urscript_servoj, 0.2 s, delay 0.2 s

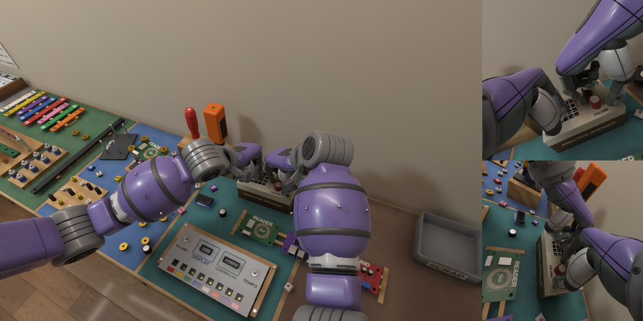R joints 63 13 -25 78 49 -81 -37, 573 -56 85, 0 0 -100, 48 88 0, 17, tips 15 24 124, 15 70 126, 6 44 74, -10 40 66. L joints 56 11 -40 92 7 -68 48, 589 3 76, 16 -23 -96, -99 -3 -15, 0, tips 21 -44 81, 18 -46 124, 6 -44 75, -10 -40 67. Torso joints 456. Base. Camera 182 -198 630, 58 36 -74, 45 -89 -7
servoj([1.0998, 0.2189, -0.4282, 1.3640, 0.8599, -1.4113, -0.6438]) # right
rq_move(209) # right
set_thumb([0.015, 0.024, 0.124]) # right
set_index([0.015, 0.070, 0.126]) # right
set_middle([0.006, 0.044, 0.074]) # right
set_ring([-0.010, 0.040, 0.066]) # right
servoj([0.9702, 0.2005, -0.6994, 1.6054, 0.1231, -1.1830, 0.8443]) # left
rq_move(255) # left
set_thumb([0.021, -0.044, 0.081]) # left
set_index([0.018, -0.046, 0.124]) # left
set_middle([0.006, -0.044, 0.075]) # left
set_ring([-0.010, -0.040, 0.067]) # left
set_torso([0.456])
set_base([0.000, 0.000, 0.0000])

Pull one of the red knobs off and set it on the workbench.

servoj([1.1092, 0.2163, -0.4271, 1.3441, 0.8622, -1.4065, -0.6538]) # right
rq_move(226) # right
set_thumb([0.015, 0.029, 0.125]) # right
set_index([0.015, 0.064, 0.126]) # right
servoj([0.9636, 0.1944, -0.7074, 1.5649, 0.1230, -1.1637, 0.8430]) # left
set_index([0.016, -0.059, 0.127]) # left
set_ring([-0.009, -0.039, 0.067]) # left
set_torso([0.455])
set_base([0.000, 0.000, 0.0002])
